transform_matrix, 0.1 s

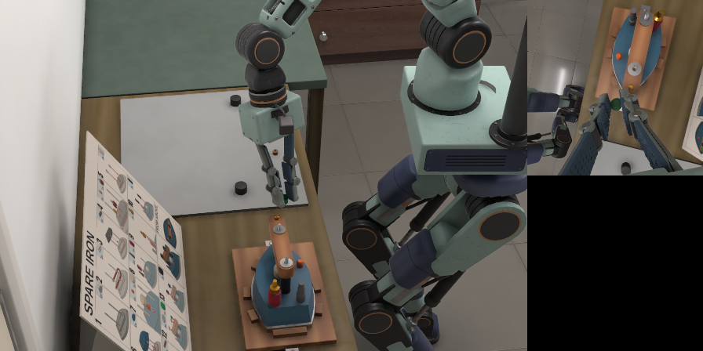R 368 298 950, -16 24 -96, 83 56 0, 17. Base. Camera 419 1418 1988, -1 -75 -66, -100 1 1
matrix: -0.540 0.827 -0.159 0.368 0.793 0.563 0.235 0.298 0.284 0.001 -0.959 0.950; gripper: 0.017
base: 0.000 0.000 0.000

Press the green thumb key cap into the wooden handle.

matrix: -0.452 0.881 -0.141 0.378 0.842 0.473 0.260 0.325 0.296 -0.001 -0.955 0.966; gripper: 0.007
